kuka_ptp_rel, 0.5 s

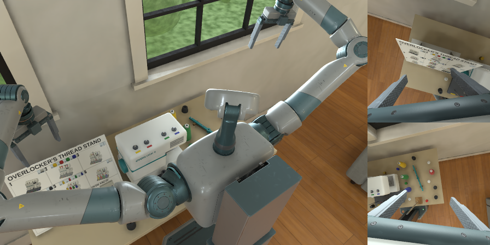R joints 14 122 17 98 -48 104 -144, 377 -507 573, 14 10 -99, -30 -95 -13, 128. L joints 145 69 -125 105 -69 102 -123, 482 479 399, 0 0 -100, 41 -91 0, 128. Torso joints 666. Base. Camera -308 422 1204, 56 -41 -72, -57 -82 3

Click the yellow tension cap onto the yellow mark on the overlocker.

R: PTP_REL {A1 12.91, A2 -5.29, A3 -10.98, A4 4.32, A5 -1.12, A6 -2.62, A7 7.50}
